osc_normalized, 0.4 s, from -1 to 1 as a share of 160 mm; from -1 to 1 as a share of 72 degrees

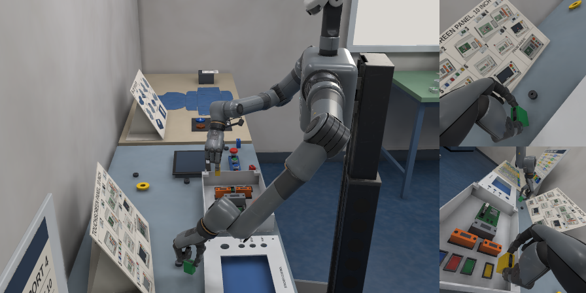R 436 -22 120, 2 0 -100, 11 99 0, 13, tips 17 26 123, 25 66 125, 6 44 63, -14 43 56. L 434 514 63, 0 0 -100, -100 3 0, 13, tips 17 -26 123, 25 -66 125, 6 -45 63, -14 -42 56. Base. Camera 183 1589 928, 14 -90 -41, -99 -15 1

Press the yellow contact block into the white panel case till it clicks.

[-0.016, 0.031, -0.295, -0.006, 0.001, 0.012, 1.00, -0.002, 0.019, -0.006, 0.000, -0.020, -0.007, 0.000, 0.000, 0.000, 0.000, 0.000, 0.000, 0.000, 0.000, 0.000, 0.000, 0.000, 0.000, 1.00, 0.000, 0.000, 0.000, 0.000, 0.000, 0.000, 0.000, 0.000, 0.000, 0.000, 0.000, 0.000, 0.000, 0.000, 0.000]
